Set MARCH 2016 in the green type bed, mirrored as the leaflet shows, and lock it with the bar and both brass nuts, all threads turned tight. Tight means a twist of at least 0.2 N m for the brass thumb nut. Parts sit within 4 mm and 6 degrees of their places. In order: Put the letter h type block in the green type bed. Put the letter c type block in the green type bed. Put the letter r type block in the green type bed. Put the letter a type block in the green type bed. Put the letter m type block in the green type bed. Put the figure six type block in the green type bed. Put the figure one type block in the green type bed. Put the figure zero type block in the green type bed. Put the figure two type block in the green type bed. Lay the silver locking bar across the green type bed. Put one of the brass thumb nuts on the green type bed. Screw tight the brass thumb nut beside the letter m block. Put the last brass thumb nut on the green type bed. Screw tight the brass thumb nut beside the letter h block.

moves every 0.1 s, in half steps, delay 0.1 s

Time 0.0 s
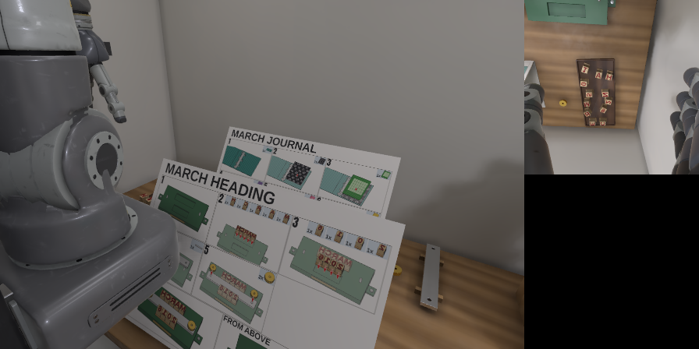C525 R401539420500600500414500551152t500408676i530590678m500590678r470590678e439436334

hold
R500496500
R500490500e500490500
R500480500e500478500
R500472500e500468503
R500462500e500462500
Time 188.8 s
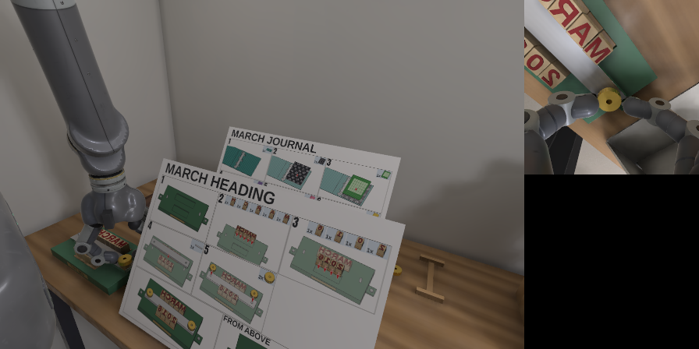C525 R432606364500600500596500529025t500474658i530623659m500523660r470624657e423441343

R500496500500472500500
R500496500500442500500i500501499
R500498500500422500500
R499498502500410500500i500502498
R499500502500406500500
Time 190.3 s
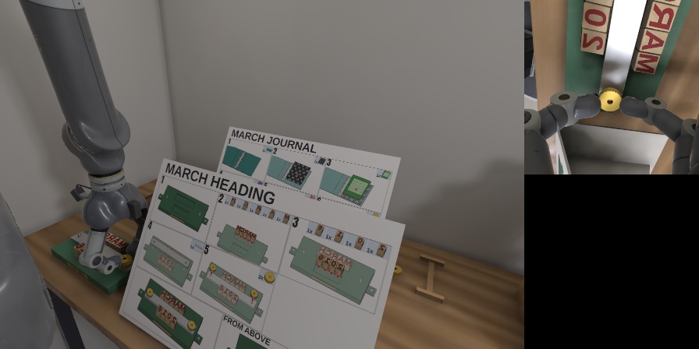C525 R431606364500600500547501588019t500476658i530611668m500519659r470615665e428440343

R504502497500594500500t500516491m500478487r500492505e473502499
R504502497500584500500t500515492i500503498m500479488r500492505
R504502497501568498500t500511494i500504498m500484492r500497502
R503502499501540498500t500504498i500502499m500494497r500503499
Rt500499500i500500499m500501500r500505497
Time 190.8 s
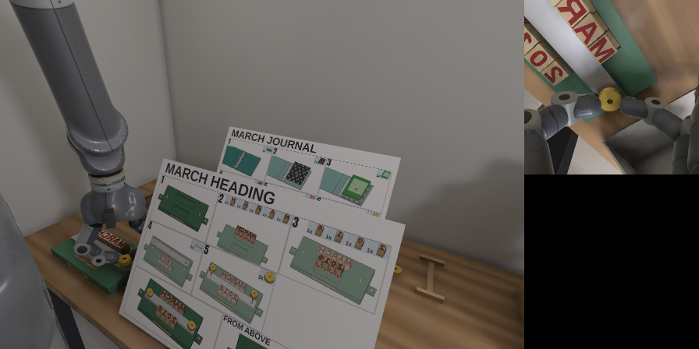C525 R432606364500600500595500531019t500477658i530606672m500519660r470606671e422441343

Rt500498500i500499501m500502500
Rt500496500i500499501m500504500
Ri500501500
R501500498i500502499r500502499
Rt500499500i500507495r500505496
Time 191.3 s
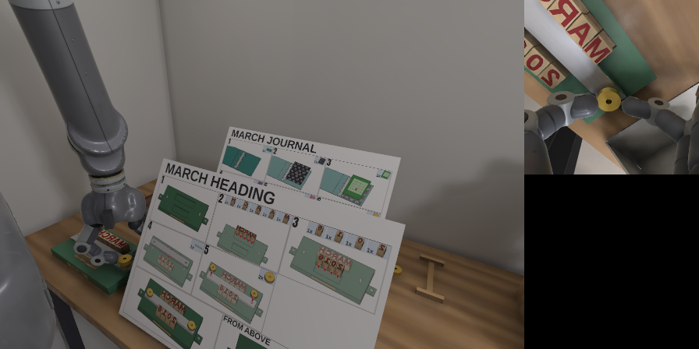C525 R432606364500600500596500529025t500473658i530605672m500522660r470610668e422441343

Rt500501500i500509494m500501500r500509493
Ri500514490r500509493
R500500500500496500500r500508493
R500498500500472500500t500501500i500506495r500505495
R499496502500444500500i500505496r500504497
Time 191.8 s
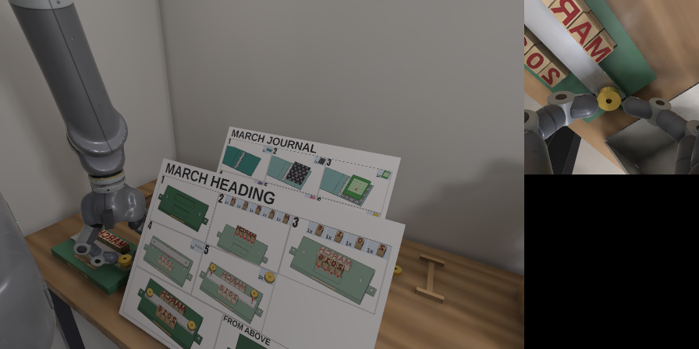C525 R432606364500600500594500533026t500474658i530617663m500523660r470620661e422441343

R499496502500422500500i500505496
R499498502500410500500i500505496
R497500501500406500500i500505495
R499500502500408500500t500504500m500496500
R499502502500418500500t500505500m500495500
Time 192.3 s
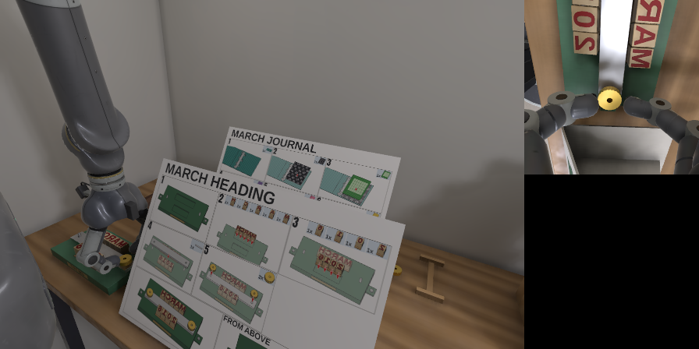C525 R431606364500600500541500591025t500474658i530621660m500523660r470625657e427440343

R498504499500434500500t500505500i500504496
R500504500500462500500t500501499m500499499r500499501
R501502503500494500500t500505497i500502498m500493496r500495504
R501500503500530500500t500510494i500499501m500484491r500493506
R502500501500560500500t500514492i500496503m500479488r500492506
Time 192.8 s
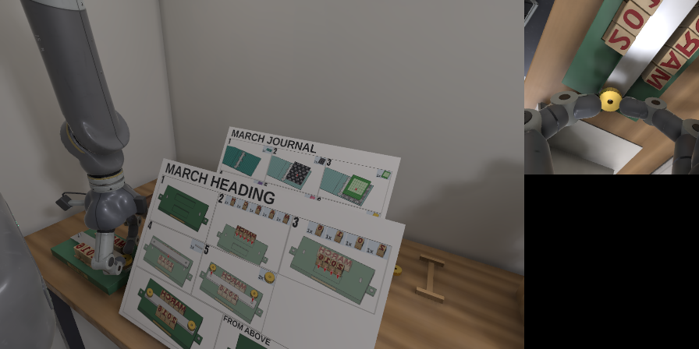C525 R431606364500600500505500600018t500477658i530618662m500518659r470622659e430440343

R502500501500580500500i500494504r500492506
R502500501500592500500t500516492i500493505m500478488r500492506
R503500499500596500500t500515492i500492505m500479488r500492505
R503500499500596500500t500514492i500492505m500480489r500492505
R503502499500584500500t500513493i500492505m500482490r500492505
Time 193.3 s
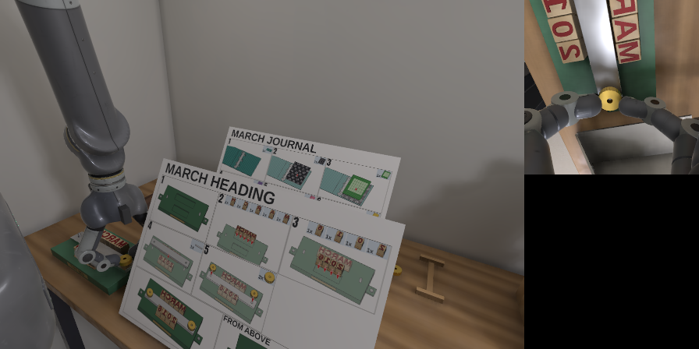C525 R432606364500600500575500566017t500477658i530609669m500518659r470609668e426440343

R503502499500568500500t500510495m500487493r500495503
R503500499500540500500t500503498i500501499m500495498r500501499
Rt500499500i500505497m500501500r500505497
Rt500498500m500502500
Rt500496500m500504500
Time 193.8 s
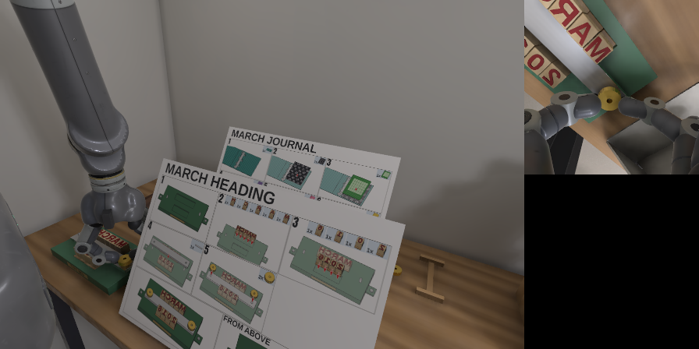C525 R432606364499600500596500529018t500476658i530607671m500517659r470607669e423441343

Rm500504500
R498502499i500501499m500503500r500501499
Rt500500499i500509494r500508494
R500500500t500501500i500512491m500502501r500512492
Rt500501500i500512491r500510493
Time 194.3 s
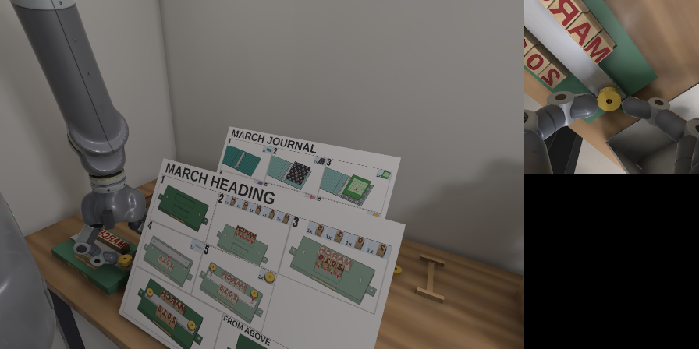C525 R432606364500600500596500529025t500473658i530614666m500522660r470613666e423441343

R500498500500496500500i500505496r500507494
R500496500500472500500i500505496r500503497
R500496500500444500500i500505496
R499498502500422500500
R499500502500410500500
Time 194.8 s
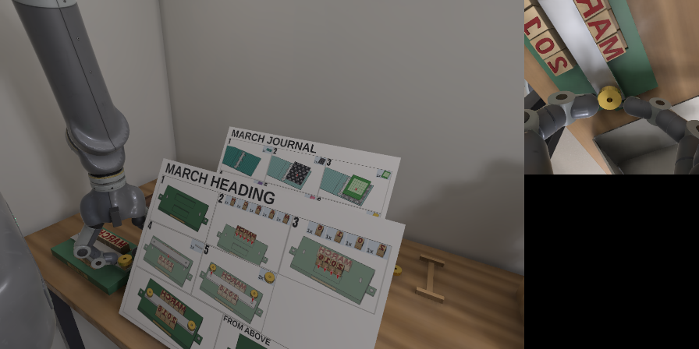C525 R432606364500600500583500556025t500474658i530623659m500523660r470620662e424440343

R499500502500406500500r500505496
R497500501500408500500t500504500m500495500
R498502499500418500500t500505500r500504496
R498504499500434500500t500505500m500495500
R502502501500462500500t500501499m500498499
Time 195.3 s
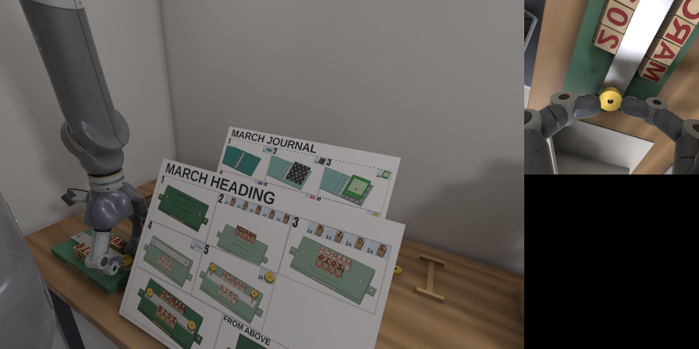C525 R431606364500600500512500599019t500477658i530624657m500519660r470624658e429440343

R501502503500494500500t500506496i500497503m500489494r500496504
R502502501500530500500t500511493i500493506m500481489r500493506
R502502501500558500500t500515492i500493506m500478487r500493506
R502500501500578500500i500492506r500492506
R503500499500592500500t500516492i500492506m500476487r500492506
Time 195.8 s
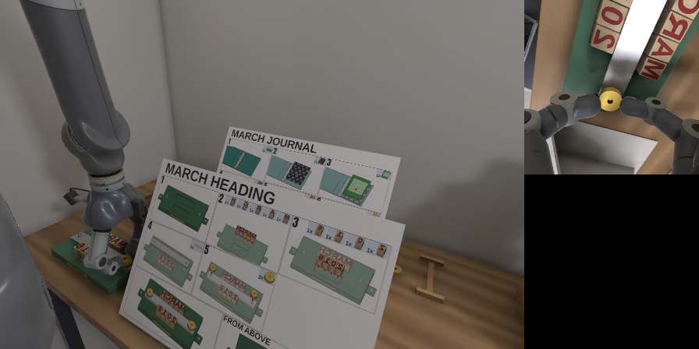C525 R431606364500600500530500595019t500476658i530618663m500519660r470618663e429440343

R503502499500596500500i500492506m500477487r500492506
R503502499500594500500t500515492i500492505m500478488r500492505
R503502499500584500500t500514492i500493505m500480488r500492505
R503502499501568498500t500511495i500497502m500485492r500496502
R501502498501538498500t500504499i500502499m500495498r500502499
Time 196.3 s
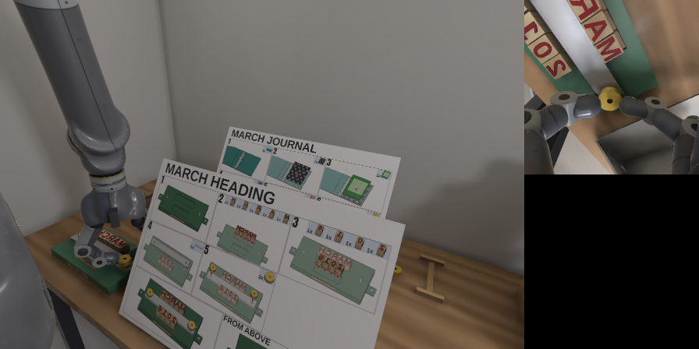C525 R432606364499600500592501540019t500476658i530607671m500518660r470606671e424441343

R503502499500512500500t500499500i500503498m500501500r500505497
Rt500497500i500505496m500502500
Rt500496500i500503498m500504500
Ri500503498
hold
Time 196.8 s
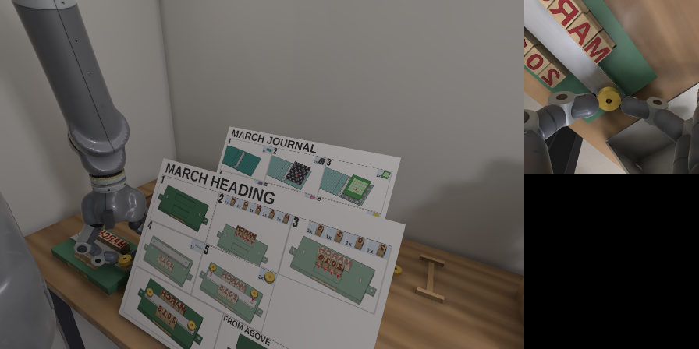C525 R432606364499600500596501529024t500474658i530608670m500521660r470610669e423441343

Rt500501500i500505496m500502500r500507495
Ri500509493r500511492
Ri500510492r500511491
Ri500508493r500508493
Ri500505496r500504496
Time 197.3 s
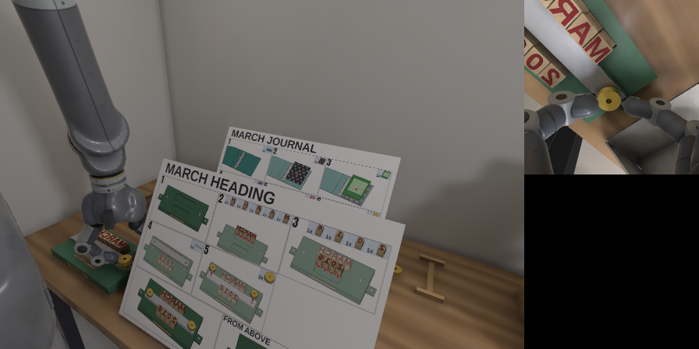C525 R432606364499600500596500530026t500474658i530617664m500523660r470620661e423441343

Ri500505496
R500498500500496500500
R500496500500472500500i500505496
R499496502500444500500i500503497
R499498502500422500500
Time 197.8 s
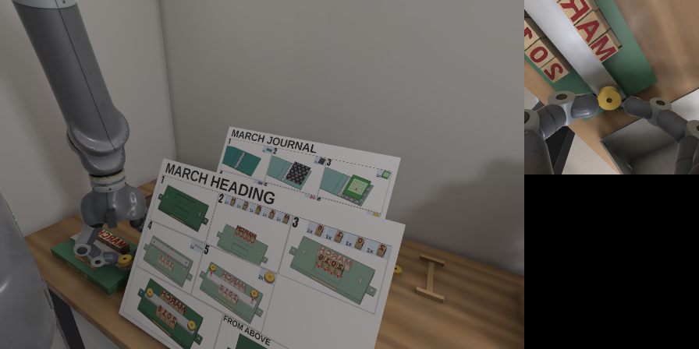C525 R432606364500600500590500544026t500474658i530622660m500523660r470619662e424440343

R498498504500410500500i500503497
R499500502500406500500i500505496
R497500501500408500500t500505500i500504496m500496500r500506495
R498502499500418500500m500495500
R498504499500434500500t500505500m500495500
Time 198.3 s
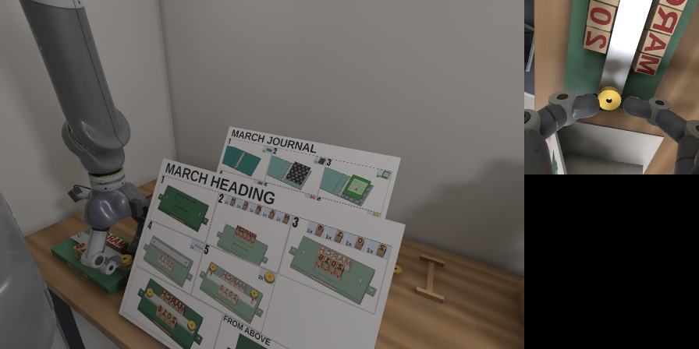C525 R431606364500600500525500597022t500476659i530624658m500522660r470621660e428440343

R500504500500462500500t500501499i500501500m500498499r500502498
R501502503500494500500t500504496i500495504m500492495r500498501
R501500503500530500500t500510493i500493506m500484490r500495504
R502500501500558500500t500514492i500491508m500479488r500493506
R503500499500578500500i500494505m500480488r500494504
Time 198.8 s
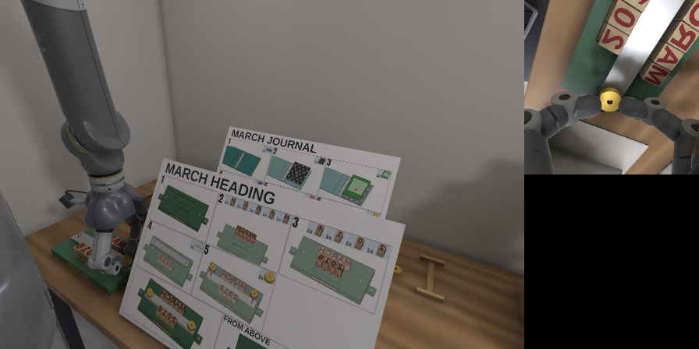C525 R431606364500600500516500599017t500477658i530616664m500518659r470616664e429441344

R503500499500592500500t500516492i500495503m500478488r500495503
R503500499500596500500t500515492i500495504m500479488r500496503
R503500499500594500500t500514493i500497502m500481490r500492505e473502499
R503500499500584500500t500513493m500482490
R503500499501566498500t500509495m500487493r500498501
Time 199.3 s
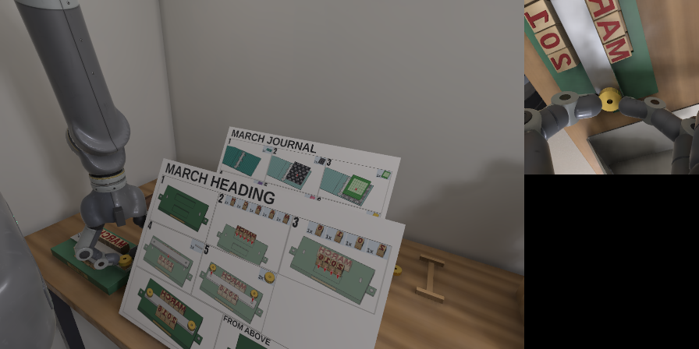C525 R432606364499600500586501551017t500477658i530608670m500518660r470607671e425441343

R503500499501538498500t500503498m500495498r500504497
Rt500499500m500501500r500506496
Rt500498500m500502500
Rt500496500m500504500r500502499
Rm500504500
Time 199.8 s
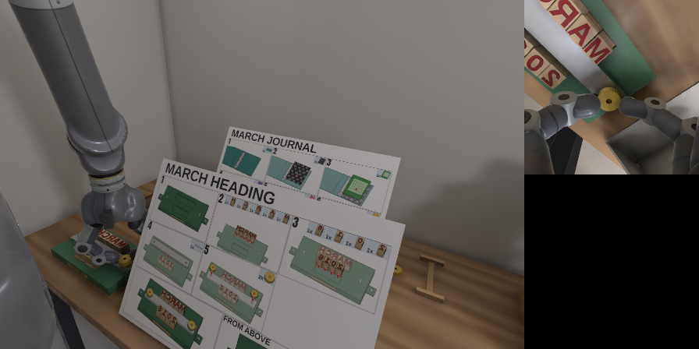C525 R432606364500600500596500529019t500476658i530608670m500518660r470610668e422441343

Rt500498500i500503498m500504500r500503498
Ri500509493r500508494
Rt500501500i500510492r500511492
Ri500510492r500510492
R498500499500496500500i500509493
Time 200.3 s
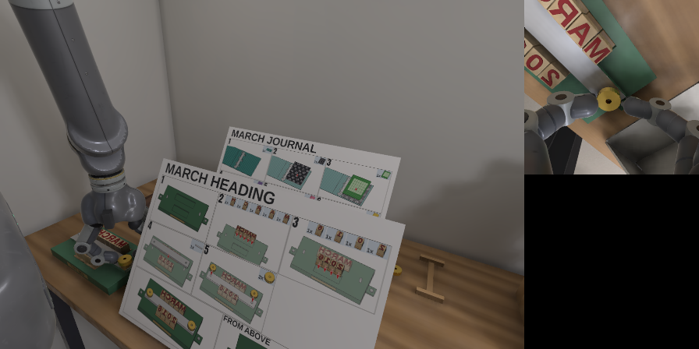C525 R432606364500600500596500529026t500474658i530617664m500523660r470619662e422441343

R500498500500472500500i500506495r500504497
R500496500500444500500
R499496502500422500500r500501499
R499498502500410500500i500501499r500501499
R497500501500406500500r500502498
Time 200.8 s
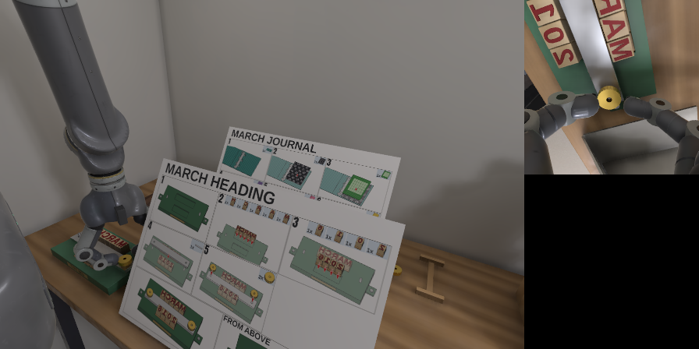C525 R432606364500600500571500570025t500474658i530624658m500523660r470623659e424440343

R499502502500408500500t500504500m500496501
R499502502500418500500t500505500
R497504501500434500500t500505500m500495500
R500502500500464500500t500501498m500498498r500502498
R504502502500494500500t500505496i500495504m500492495r500499501
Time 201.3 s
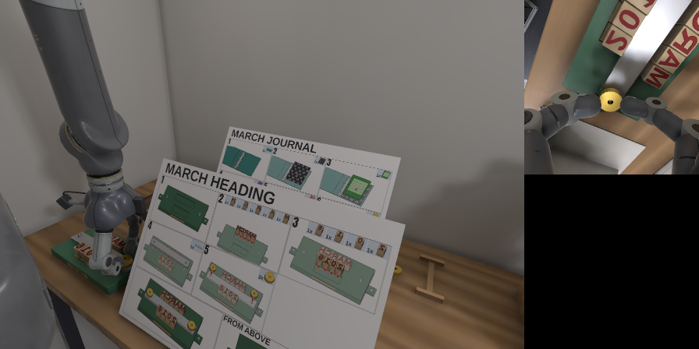C525 R431606364500600500503500600019t500477659i530624657m500519660r470622659e429440343

R504502502500530500500t500511493i500493506m500483490r500496503
R504500502500558500500t500515492i500492506m500479487r500493506
R504500502500580500500i500492506r500492506
R504500500500594500500t500516492i500492506m500477487r500492506
R504500500500598500500i500492505r500492506
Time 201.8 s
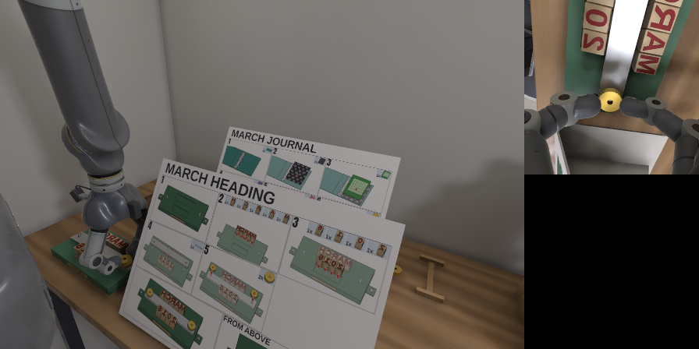C525 R431606364500600500546500589019t500476658i530615665m500519659r470614666e428441343

R504500497500596500500i500492505r500492505
R504500497500586500500i500492505m500478488r500496503
R504502497500572500500t500512494i500495503m500483491r500499500
R503502499500542500500t500504498i500501499m500494497r500503498
Rt500499500i500505497m500501500
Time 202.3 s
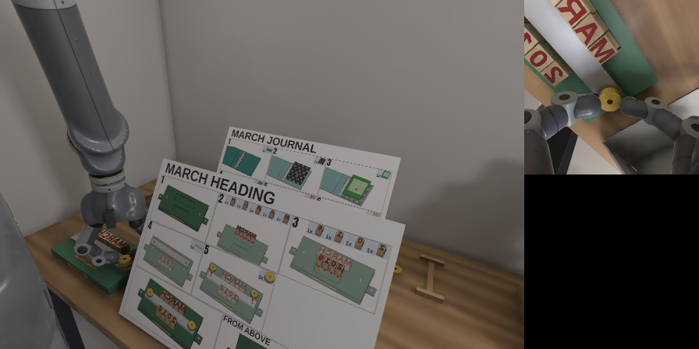C525 R432606364499600500595501532018t500476658i530604672m500518660r470606671e423441343

Rt500498500m500502500
R501500498t500496500m500504500
R501500498t500497500
Ri500503498m500503500r500506496
Rt500501500i500509494r500513491
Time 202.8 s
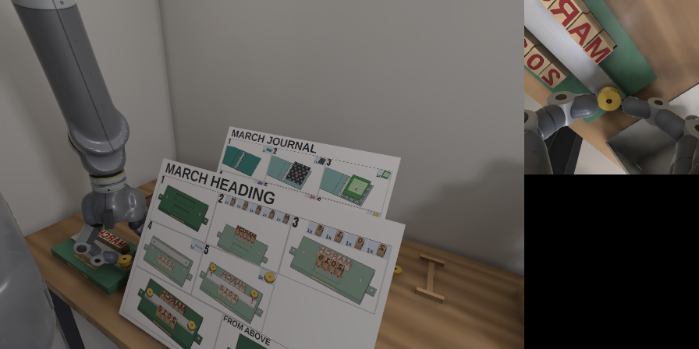C525 R432606364499600500596501530025t500473658i530609669m500522660r470606672e423441343

Ri500512491r500510492
Ri500511492r500506495
R500500500500496500500i500507494r500505496
R500498500500472500500i500504497r500507495
R499496502500444500500i500502498r500506496
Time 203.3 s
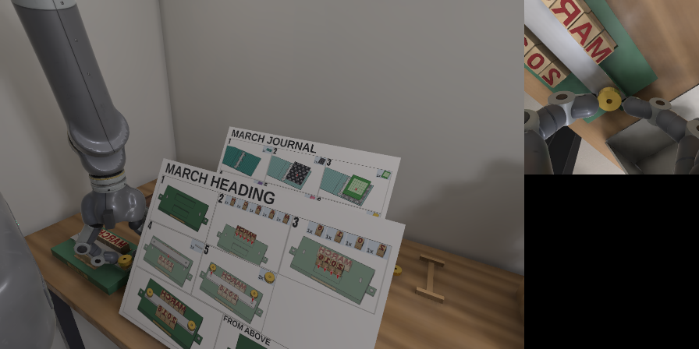C525 R432606364499600500594501534025t500474658i530623659m500523660r470613666e423441343

R499496502501422498500r500510492
R499498502501410498500r500505495
R499500502500406500500r500505496
R499502502499408502500t500504500m500496500r500504496
R500502500500418500500t500505500m500495500
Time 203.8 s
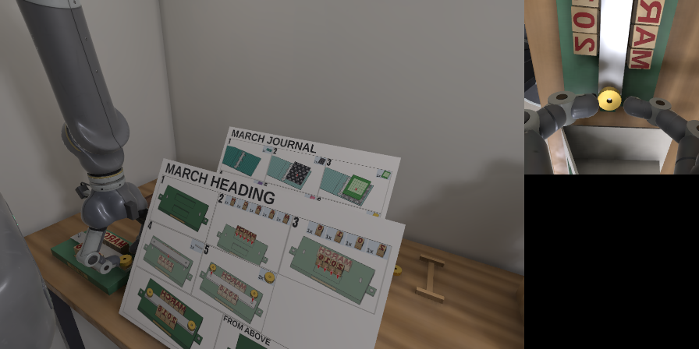C525 R431606364500600500541500591025t500474658i530624657m500523660r470620661e427440343

R498502499500434500500t500501500m500495500
R498502499500464500500t500501499m500499499
R502502501500494500500t500505497i500496504m500493496r500502498
R502500501500528500500t500511494i500493506m500485491r500499501
R502500501500558500500t500515492i500493506m500479487r500495504
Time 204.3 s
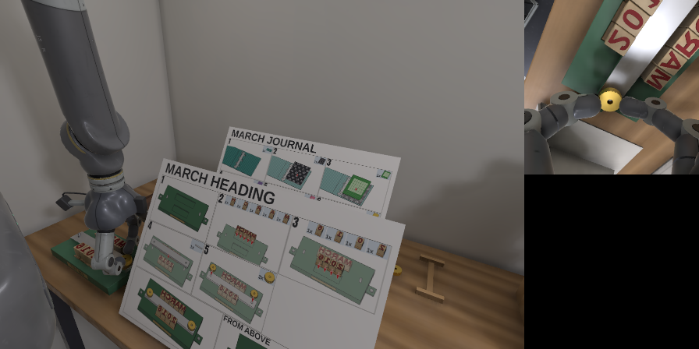C525 R431606364500600500505500600018t500477658i530623659m500518659r470619662e430440344

R502500501500580500500i500492506r500494505
R502500501500592500500t500516491i500492506m500478487r500493505
R503500499500594500500t500515492i500492506m500478488r500494504
R503500499500592500500i500492505m500479488
R503500499500584500500t500514492i500492505m500480489
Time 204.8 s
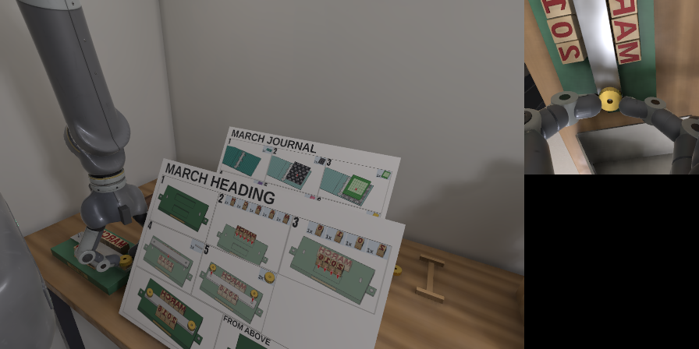C525 R432606364499600500576501565017t500477658i530611668m500518660r470607671e426441343

R501500498500568500500t500511494i500496502m500485492r500502499e475502500
R501500498501538498500t500504498i500502499m500495498
Rt500499500i500505497m500501500r500502499
R500500500500500500500t500498500m500502500
Rt500496500m500504500
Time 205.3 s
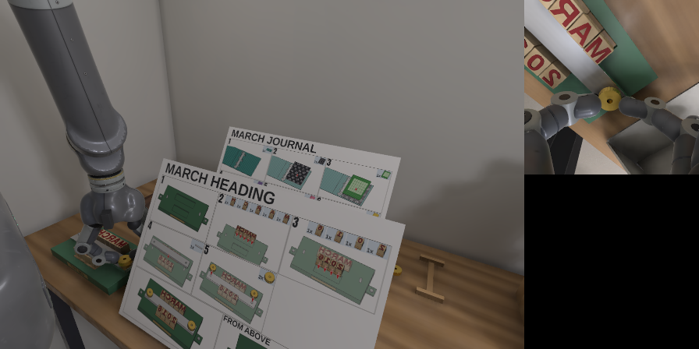C525 R432606364500600500596500529018t500476658i530609669m500518660r470606671e422441343

Rt500496500
Rt500498500i500507495m500503500r500508494
Rt500500499i500511492m500502500r500509493
Rt500501500i500511491r500510493
Rt500501500i500508493r500512491
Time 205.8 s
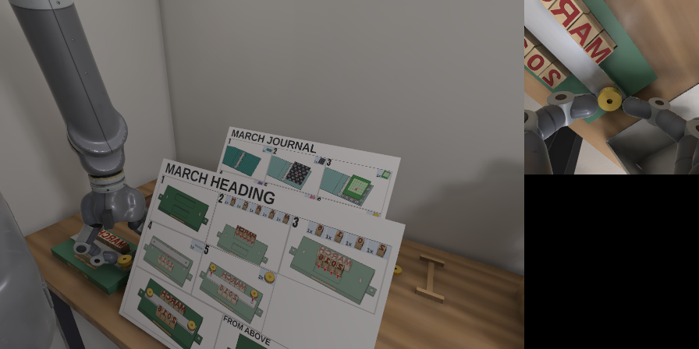C525 R432606364500600500596500530025t500474658i530620661m500523660r470615665e422441343

Ri500504496r500509492
Ri500503497
Rr500504496
R502500501500496500500i500503497r500503497
R502498501500472500500i500503497r500503497
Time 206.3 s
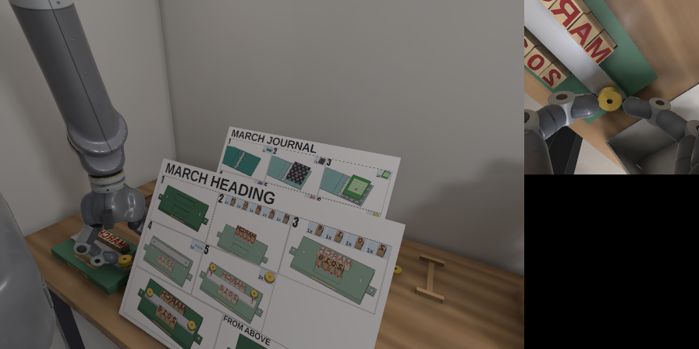C525 R432606364500600500595500530025t500474658i530617663m500523660r470619662e422441343

R500496500500444500500
R500498500500422500500r500503497
R499500502500410500500r500503497
R498500504500406500500i500506495
R499500502500408500500t500504500i500509492m500496500r500508493
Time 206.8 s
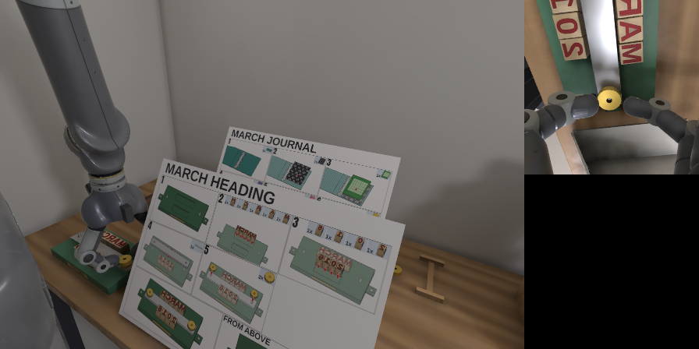C525 R432606364500600500557500582025t500474658i530615665m500523660r470616664e426440343

R498502499500418500500t500505500m500495500r500509492
R498504499500434500500t500501500
R502504501500464500500t500501499m500499499
R502502501500494500500t500506497i500503498m500492496r500502498
R502500501500528500500t500504498i500501499m500497498r500500499
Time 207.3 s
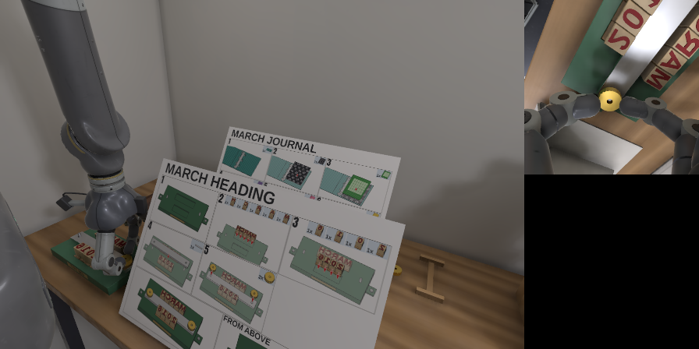C525 R431607364500600500502500600019t500476658i530619662m500518659r470620661e430441344

R502500501500558500500t500505498i500499500m500495498r500500499
R502500501500578500500i500498502m500494498r500501499
R503500499500592500500t500506497i500495504m500493497
R503500499500596500500t500507497i500494505m500492497r500503498
R503500499500594500500t500508497i500497502m500491496
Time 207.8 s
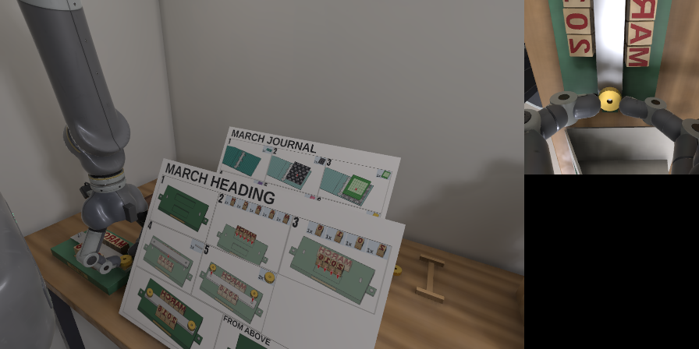C525 R432606364500600500563500578019t500476658i530617664m500518659r470614666e427441344

R503500499500582500500t500508496i500498501r500502498
R503502499500566500500t500507497m500492497
R503502499500538500500t500502499i500501500m500497499r500499501
Rt500499500m500501500r500499501
Rt500498500m500502500r500499501
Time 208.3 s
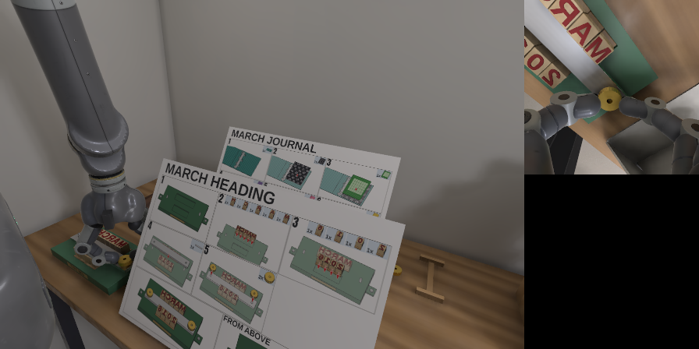C525 R432606364499600500596501529018t500476658i530615665m500518660r470617664e423441344

Rt500497500m500504500
R500500500t500497500
hold
Rt500499500i500502498m500502500r500502498
Rt500501500i500506495r500505496
Ri500508494r500507494
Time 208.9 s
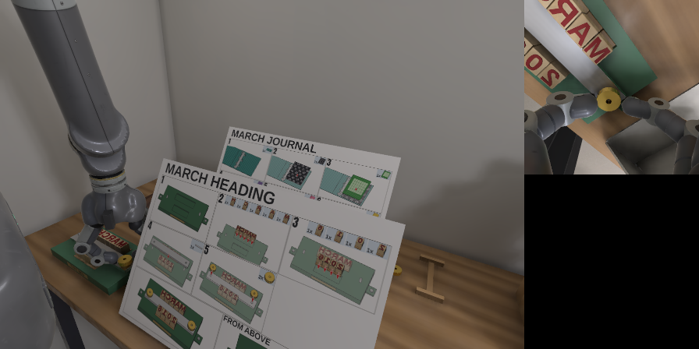C525 R432607364500600500596500530026t500473658i530615665m500522660r470616665e423441344

R500500500500496500500i500507494r500506495
R500498500500472500500t500501500r500503497
R500496500500444500500i500503498r500503497
R499496502500422500500i500504496r500503497
R499498502500410500500i500503497r500505496
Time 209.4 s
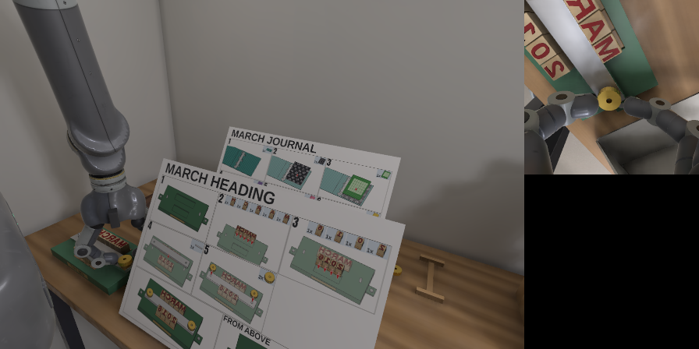C525 R432606364500600500587500550025t500474658i530622659m500523660r470621660e424441343

R499500502500406500500
R497502501500408500500t500504500m500496501r500503497
R500502500500418500500t500505500
R498504499500434500500t500505500m500495500
R500502500500464500500t500501499i500499501m500498499
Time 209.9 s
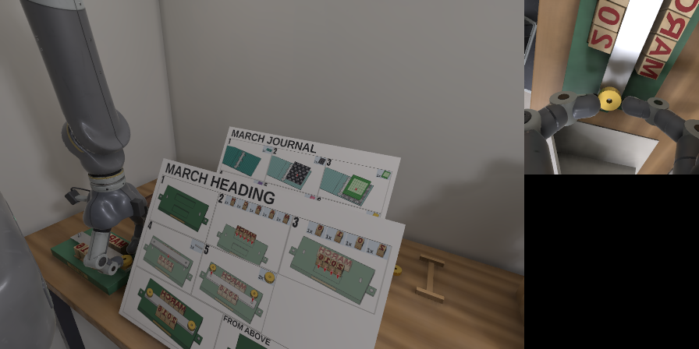C525 R431606364500600500518500598021t500476658i530625657m500520661r470625657e429440344

R501502503500494500500t500505497i500495504m500491495r500495504
R501502503500528500500t500510494i500493506m500483490r500493506
R502500501500558500500t500515492i500492506m500478487r500493506
R502500501500580500500i500492506r500492506
R503500499500592500500t500516491i500492506m500477487r500492506
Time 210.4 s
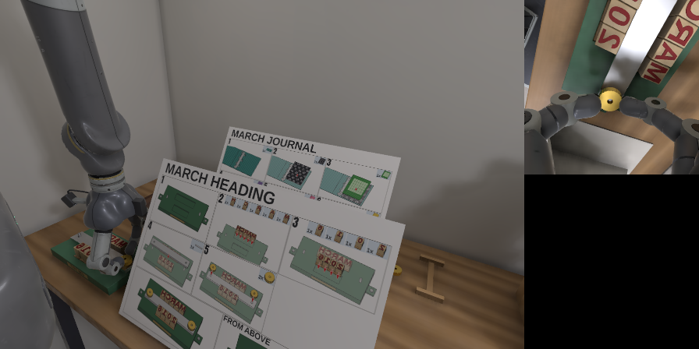C525 R431607364500600500523500597018t500477658i530618662m500518660r470619662e429441344

R503502499500596500500t500515492i500492505m500478488r500492506
R503502499500594500500t500514492i500492505m500480488r500492505
R503502499501584498500t500513493i500492505m500481490r500492505
R503502499501568498500t500510495i500495503m500486493r500495503e474502497
R503502499500538500500t500503499i500501499m500495498r500502499
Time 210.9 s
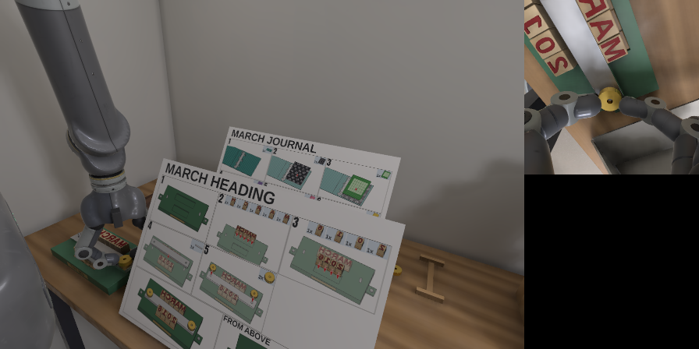C525 R432606364499600500589500545018t500477658i530606670m500518660r470607670e424441344

R502502501500512500500t500499500i500505497m500501500r500505497
Rt500498500m500502500r500505497
Rt500496500m500504500
Rm500504500
R501500498t500497500
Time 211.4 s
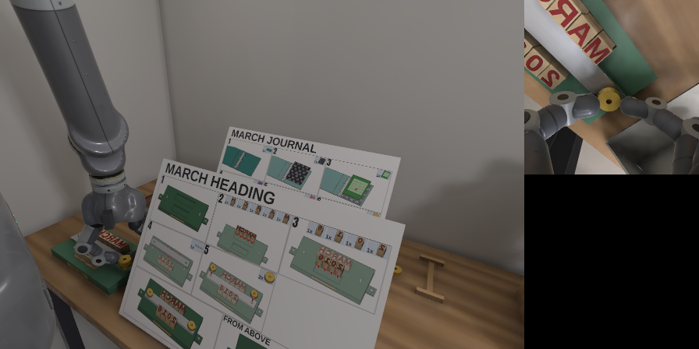C525 R432607364500600500596500529022t500475658i530609669m500520660r470610668e422441343

Rt500500499i500506496m500502500r500506496
Rt500501500i500511493r500510493
Ri500512492r500510492
R500500500500496500500t500501500i500508493r500508493
R500498500500472500500t500501500i500504496
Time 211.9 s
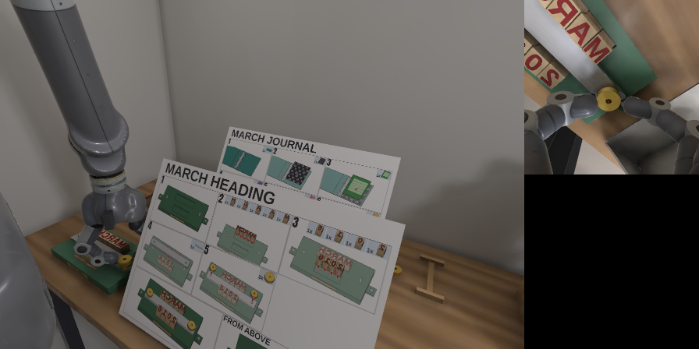C525 R432607364500600500596500529026t500473658i530620662m500523660r470619662e422441343

R499496502500444500500i500505496r500504497
R499496502500422500500i500505496
R499498502500410500500
R499500502500406500500i500503497
R499500502500408500500t500504500m500496500
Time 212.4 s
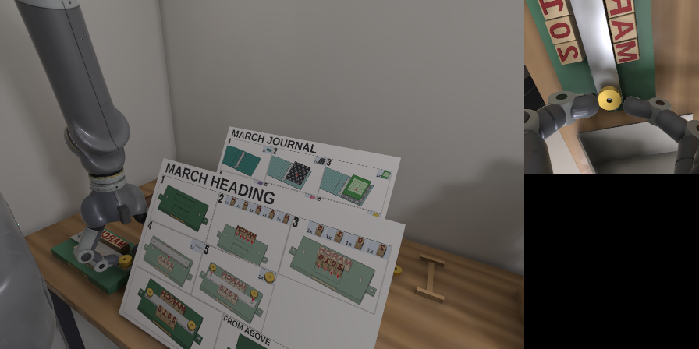C525 R432606364500600500564500577025t500474658i530623658m500523660r470625657e426440343

R498502499500418500500t500505500m500495500
R498504499500434500500t500500499m500495500
R502504501500464500500t500501499i500499501m500498499
R502502501500494500500t500506497i500495504m500492495r500497503
R500500500500528500500t500512494i500493506m500484490r500493506
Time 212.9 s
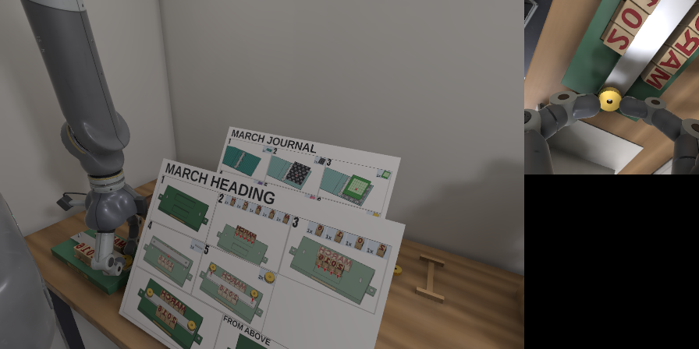C525 R431607364500600500502500600019t500476658i530625657m500518660r470625657e430441344

R500500500500558500500t500515492i500492506m500480488r500493506
R502500501500580500500i500492506r500492506
R503500499500592500500t500517492i500492506m500478488r500492506
R503500499500594500500t500516492i500492505r500492506
R503500499500594500500t500515492i500492505m500479488r500492505
